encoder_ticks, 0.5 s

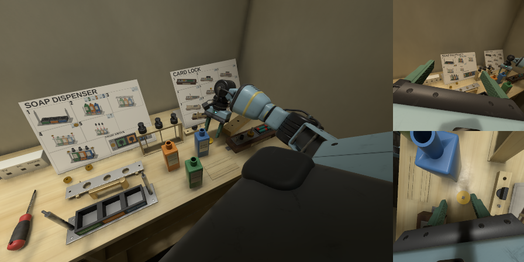R joints 66 56 -30 72 -99 98 -93, 510 -470 69, -4 34 -94, 99 11 0, 56. L joints 43 51 18 133 -97 56 -9, 475 284 421, 76 -65 -7, -65 -75 -14, 110. Torso joints 425. Base. Head -43 42. Camera 166 -56 560, 55 -50 -67, -68 -74 0
2800,2680,1703,2863,920,3164,992,56,2539,2626,2249,3559,950,2689,1949,110,425,0,0,2048,1564,2529

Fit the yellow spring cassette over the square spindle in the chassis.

2793,2651,1685,2825,902,3131,959,56,2539,2626,2249,3559,950,2689,1948,110,425,0,0,2048,1565,2529
